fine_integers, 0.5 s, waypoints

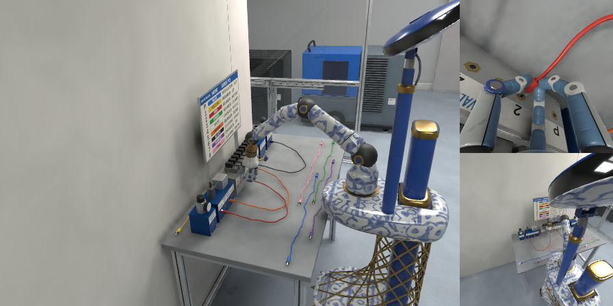R 638 -79 873, 10 0 -99, -19 98 -2, 7, tips 0 -15 146, 8 8 144, -3 8 142. Base. Camera 21 1569 1928, 36 -82 -45, -93 -37 -7
63848,-7901,87314,-2872,30238,-107,741,0,-1531,14643,778,806,14437,-341,790,14222,0,0,0

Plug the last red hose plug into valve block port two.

63652,-7756,87158,-2871,30213,-102,2910,0,1661,12445,-2316,-1292,11443,2153,-1209,11623,0,1,3
